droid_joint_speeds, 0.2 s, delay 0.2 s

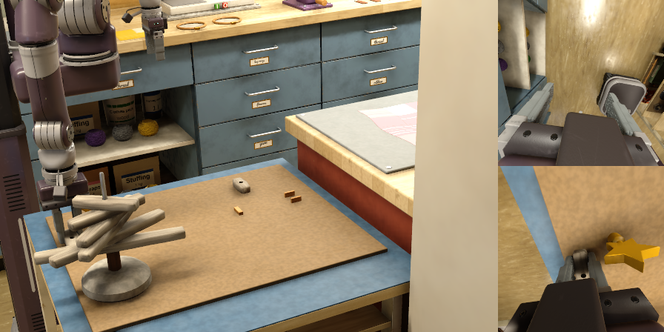R joints 119 32 63 86 1 -2 151, -69 -426 25, 0 -1 -100, 100 0 0, 27. L joints 43 49 22 75 0 34 -43, 397 503 130, 0 0 -100, 0 -100 0, 94. Torso joints 750. Base. Camera -216 -1813 737, 34 85 -40, 92 -39 -5

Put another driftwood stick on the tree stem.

[-0.12, -0.30, -0.42, 0.46, -0.08, 0.26, -0.27, 1.00, 0.00, -0.06, 0.22, -0.17, 0.00, 0.00, 0.01, 0.00, 0.020, 0.000, 0.000, 0.00]
